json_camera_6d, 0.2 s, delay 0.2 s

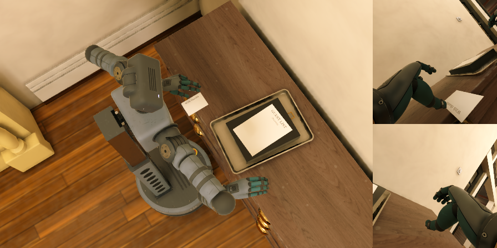R 289 240 1825, 85 6 53, 51 -37 -78, 62, tips 14 9 124, 21 85 125, 4 86 126, -12 86 121, -27 87 110. L 24 -144 2066, 87 27 42, -49 28 82, 87, tips 15 3 124, 23 -98 127, 6 -101 125, -10 -40 67, -21 -39 59. Camera 1963, -12 -32 -94
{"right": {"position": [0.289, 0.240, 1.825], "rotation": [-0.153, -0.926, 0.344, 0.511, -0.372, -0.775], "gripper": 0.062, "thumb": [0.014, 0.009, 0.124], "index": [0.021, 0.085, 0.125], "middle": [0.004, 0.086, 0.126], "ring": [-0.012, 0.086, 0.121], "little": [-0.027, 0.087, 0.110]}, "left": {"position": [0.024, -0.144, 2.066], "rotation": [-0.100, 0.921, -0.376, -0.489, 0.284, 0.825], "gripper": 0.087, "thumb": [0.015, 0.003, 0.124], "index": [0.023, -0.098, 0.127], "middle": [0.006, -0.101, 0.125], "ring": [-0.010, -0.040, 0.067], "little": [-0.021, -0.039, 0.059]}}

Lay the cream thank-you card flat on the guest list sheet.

{"right": {"position": [0.289, 0.240, 1.825], "rotation": [-0.152, -0.927, 0.344, 0.511, -0.372, -0.775], "gripper": 0.062, "thumb": [0.015, 0.008, 0.124], "index": [0.021, 0.085, 0.125], "middle": [0.004, 0.086, 0.126], "ring": [-0.012, 0.086, 0.121], "little": [-0.028, 0.090, 0.108]}, "left": {"position": [-0.046, -0.126, 2.083], "rotation": [-0.178, 0.933, -0.314, -0.352, 0.237, 0.905], "gripper": 0.052, "thumb": [0.015, -0.019, 0.125], "index": [0.023, -0.082, 0.126], "middle": [0.006, -0.081, 0.125], "ring": [-0.010, -0.039, 0.067], "little": [-0.021, -0.039, 0.059]}}
